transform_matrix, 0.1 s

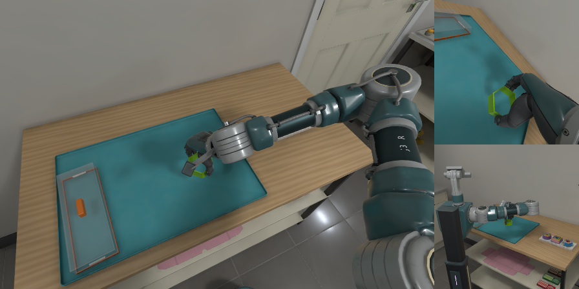R 482 -241 928, 0 -1 -100, 98 -20 0, 65, tips 15 6 125, 24 86 125, 6 86 126, -10 43 56, -22 41 51. Base. Camera 231 10 1493, 36 -47 -80, -77 -64 3
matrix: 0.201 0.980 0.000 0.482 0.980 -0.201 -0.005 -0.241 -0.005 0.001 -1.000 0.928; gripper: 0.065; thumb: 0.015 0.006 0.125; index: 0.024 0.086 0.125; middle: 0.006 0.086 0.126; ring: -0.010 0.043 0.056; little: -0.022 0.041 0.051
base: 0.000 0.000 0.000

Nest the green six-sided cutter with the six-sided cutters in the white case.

matrix: 0.226 0.974 0.006 0.472 0.974 -0.226 -0.009 -0.296 -0.007 0.008 -1.000 0.928; gripper: 0.050; thumb: 0.016 0.018 0.124; index: 0.024 0.079 0.125; middle: 0.006 0.080 0.124; ring: -0.011 0.042 0.056; little: -0.021 0.041 0.051
